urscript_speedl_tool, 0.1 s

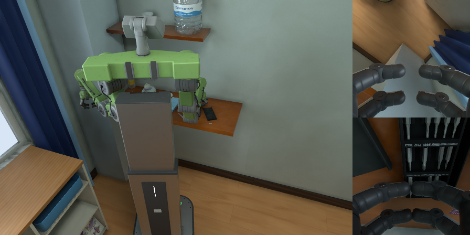R 136 1156 1666, 5 94 34, -99 0 15, 0, tips 18 -8 130, 18 8 130, -18 8 130, -18 -7 130. L -647 1023 1483, 0 100 1, -95 0 -31, 14, tips 18 15 131, 18 -14 130, -18 -14 130, -18 15 130. Base. Camera 2093, -3 61 79, 100 4 0

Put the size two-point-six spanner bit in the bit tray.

speedl(in_tool([0.000, 0.000, 0.000, 0.00, 0.00, 0.00]), a=5) # right
rq_move(244) # right
set_thumb([0.000, -0.020, 0.000]) # right
set_index([0.000, 0.023, -0.001]) # right
set_middle([0.000, 0.016, 0.001]) # right
set_ring([0.000, -0.026, 0.001]) # right
speedl(in_tool([0.000, 0.000, 0.000, 0.00, 0.00, 0.00]), a=5) # left
rq_move(227) # left
set_thumb([0.000, 0.000, 0.000]) # left
set_index([0.000, 0.000, 0.000]) # left
set_middle([0.000, 0.000, 0.000]) # left
set_ring([0.000, 0.000, 0.000]) # left
set_base([0.000, 0.000, 0.00])
